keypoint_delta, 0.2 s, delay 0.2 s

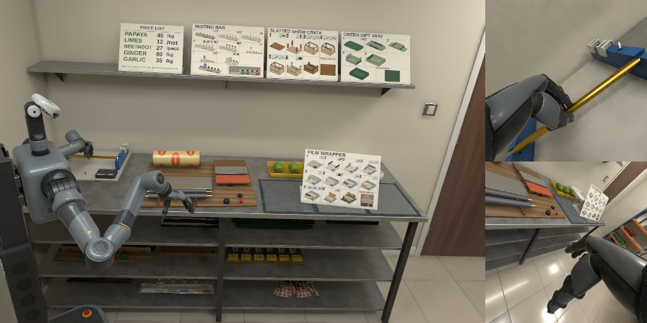R -237 945 1424, 0 100 -1, 81 0 59, 96, tips 17 -13 122, 29 106 123, 6 107 125, -18 107 121. L -890 1055 2168, 3 99 17, -1 17 -99, 10, tips 17 -33 123, 25 -60 125, 6 -59 125, -14 -57 121. Base. Camera 1131, 2 43 90, 100 -6 0

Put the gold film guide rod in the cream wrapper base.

R500500499500500500500500500t500500500r500500500 L503499498501499510500502491t502469487i499519492m500509496r500507497 B500500500
